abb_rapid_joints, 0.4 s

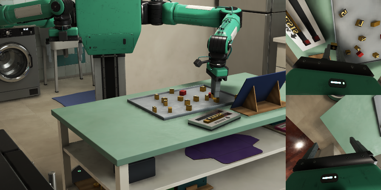R joints 96 43 -83 103 -84 99 -119, 574 -199 1100, 0 0 -100, 0 100 0, 110. L joints 87 54 -96 82 93 -86 124, 635 403 937, -11 -2 -99, -99 -10 11, 20. Torso joints 658. Base. Camera 2295 -88 1450, -95 11 -29, 12 99 -2
T_ROB_R: MoveAbsJ [95.5,43.0,-83.5,103.3,-83.8,99.1,-119.1], vmax, fine, tool0;
T_ROB_R: g_MoveTo 110.0;
T_ROB_L: MoveAbsJ [86.8,53.9,-95.7,82.1,92.9,-86.4,124.0], vmax, fine, tool0;
T_ROB_L: g_MoveTo 20.0;
Set_torso [657.8];
Set_base [0.0,0.0,0.0];

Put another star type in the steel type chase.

T_ROB_R: MoveAbsJ [95.7,43.1,-83.3,103.3,-83.6,99.2,-119.0], vmax, fine, tool0;
T_ROB_L: MoveAbsJ [84.6,38.8,-92.8,51.2,96.6,-87.8,135.0], vmax, fine, tool0;
T_ROB_L: g_MoveTo 0.0;
Set_torso [656.4];
Set_base [0.0,0.1,0.0];
